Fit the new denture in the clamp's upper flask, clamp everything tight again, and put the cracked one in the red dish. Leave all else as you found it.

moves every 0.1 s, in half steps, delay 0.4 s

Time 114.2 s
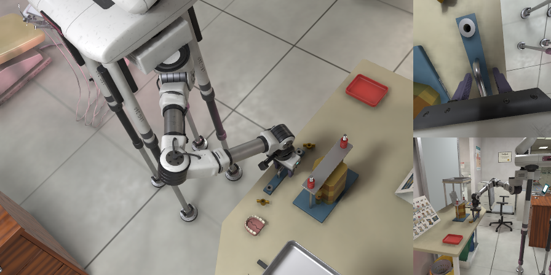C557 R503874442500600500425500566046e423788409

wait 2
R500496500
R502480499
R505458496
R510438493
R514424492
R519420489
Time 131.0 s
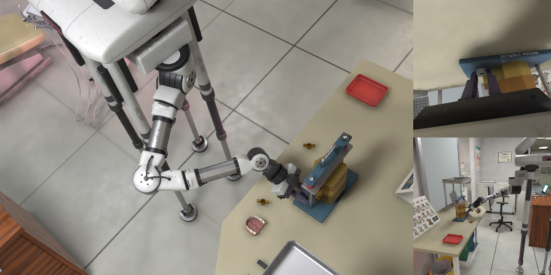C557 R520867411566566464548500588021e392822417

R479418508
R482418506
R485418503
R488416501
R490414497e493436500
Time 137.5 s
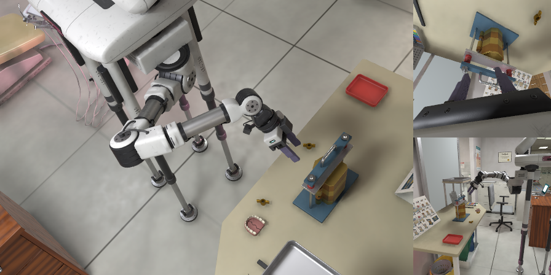C557 R514809426552581471509528596056e397768416

R510528545494474519500
R514530542493474518500e551500492
R515532541495474516500e557524486
R514534539496474518500e555532484
R513536538496474518500
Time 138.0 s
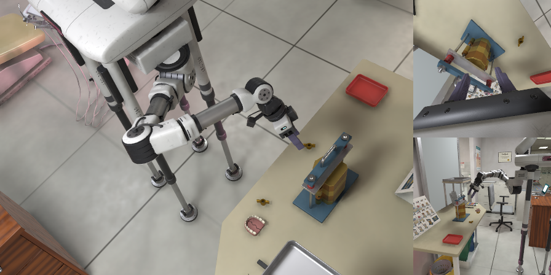C557 R516816439542587477482534592056e409764415

R514538537496472518500
R514538537497472517500
R515540534499472516500
R512542531499472516500
R513544528499472516500
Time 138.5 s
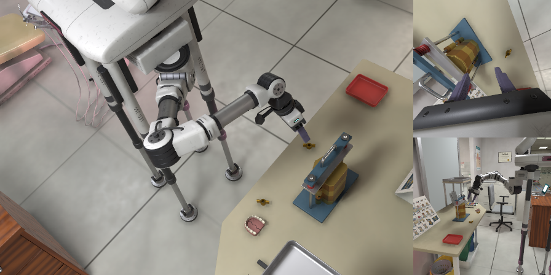C557 R520825449533593481455533583056e423768413

R513544528499472516500
R515544527499472516500
R512546523501472514500
R511548522502470513500
R510548520502470513500
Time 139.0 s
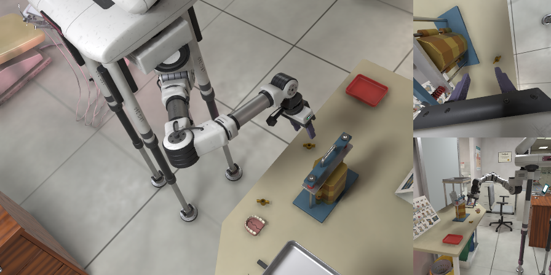C557 R523836457523596487431525568056e436771413

R510548517502470513500
R508550514502472513500
R505550511502472513500
R503546510504470512500
R502538509505470511500
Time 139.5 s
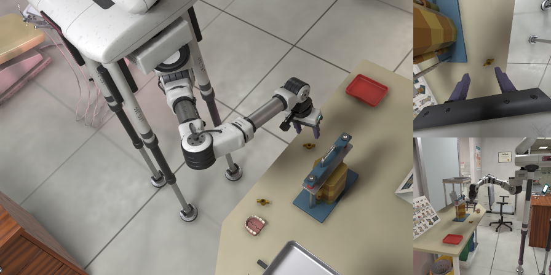C557 R526848463513599493413515547056e446778414

R501532504505472511500
R500526503504476509500
R498520501502484506500
R498514501
R500508500
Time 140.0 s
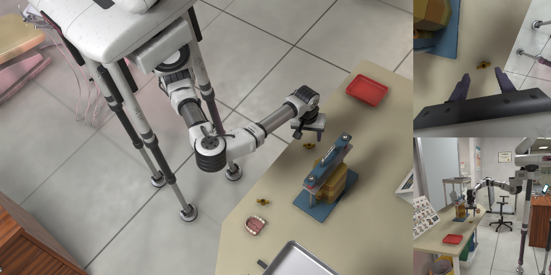C557 R527860465503600499403503523056e453784415

hold
hold
hold
hold
hold
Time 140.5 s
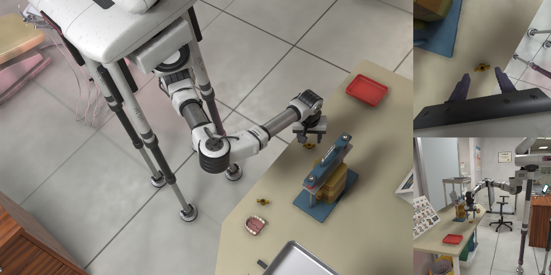C557 R527863465500600500401500516056e454786415

R501508502
R500518503500502500500
R500534503
R498546501500502500500
R498540501
R500526500
hold
R500504500
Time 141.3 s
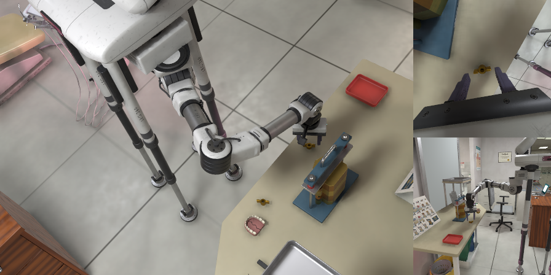C557 R527869465500600500401500517056e455790415

hold
R500500500500500500475
hold
hold
hold
hold
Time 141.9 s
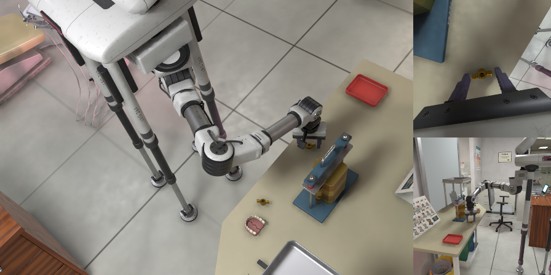C557 R527873466500600500401500517056e455792415

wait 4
R500496500500498500500
R498476501500490500500
R496454501500478500500
R496432501500468500500
R498418497500464500500
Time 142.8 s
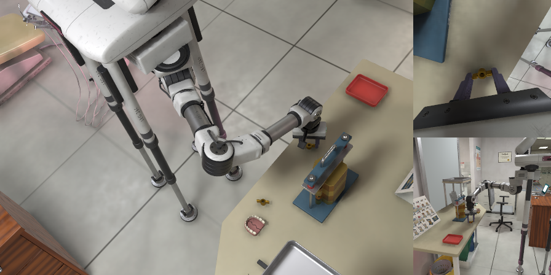C557 R527872466500600500401500517043e455791415

R501410492501462502500
R508410487501460502500
R515412479500460500500
R519414476500460500500
R524416472500460500500
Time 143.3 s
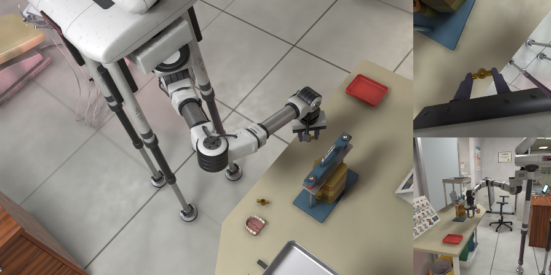C557 R527855465500600500401500489043e452782415

R528418470500460500500
R530422466500462500500
R533424464500462500500
R536426461498460501500
R539428459498460501500
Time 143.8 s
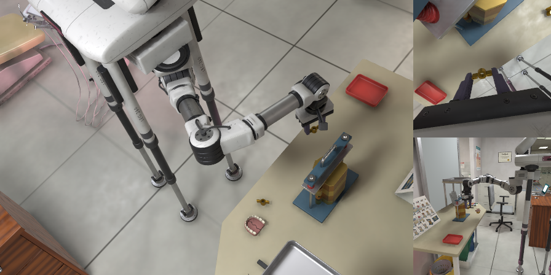C557 R532832459500600500411500454043e451774416

R542430456500460500500
R543436454499460498500
R541446455499460498500
R541460458497462500500
R532478466500462500500
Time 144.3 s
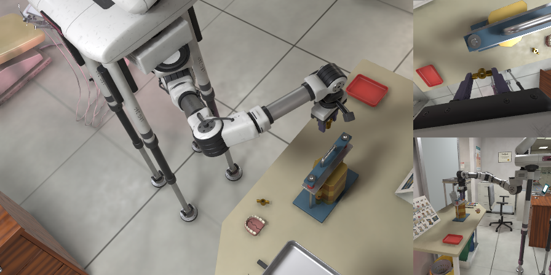C557 R541813448500600501433500426043e457769420

R522496479500462500500
R510506490500468500500
R502508496499478498500
hold
R500502500
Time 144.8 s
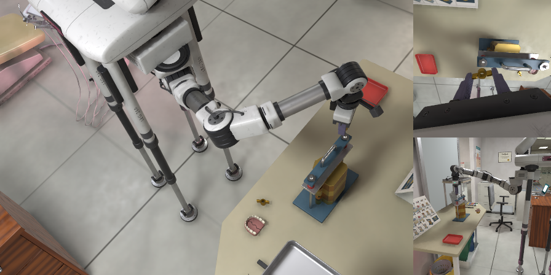C557 R550804439500600501463501407043e464768424

hold
hold
hold
R498504501
R498510501
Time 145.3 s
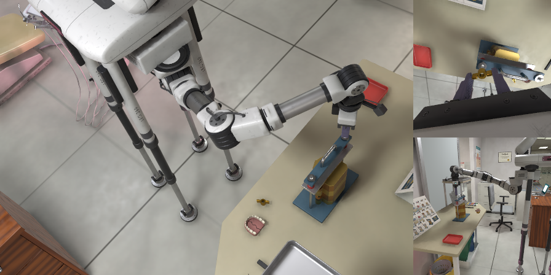C557 R551805439500600500472500404043e464769424

R499526498
R499536498498498501500
R498534501
R498524501500500500500
hold
hold
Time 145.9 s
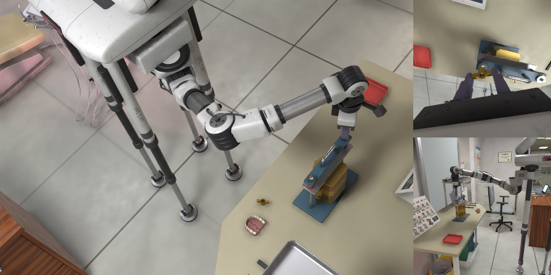C557 R551809439500600500472500404043e464771423

R501506502501544502500
R501506502501588502500
R501506502500610500500
R501506502500612500500
R500506500500612500500
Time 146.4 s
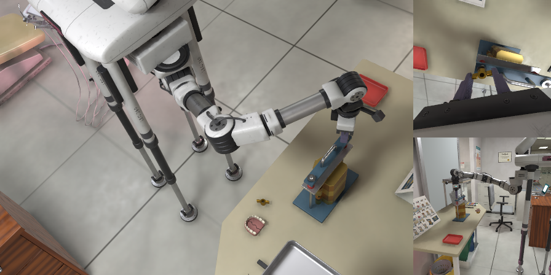C557 R550812438500600500470500405043e463772422

R500506500500612500500
R500506500500614500500
R500504500500606500500
R498500501500568500500
R498494501500528500500
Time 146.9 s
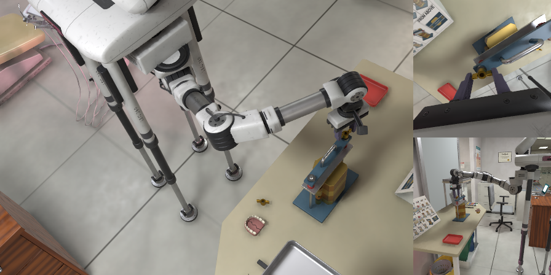C557 R551812439500600500404500471043e463768423

hold
hold
R498494501500500500513
hold
hold
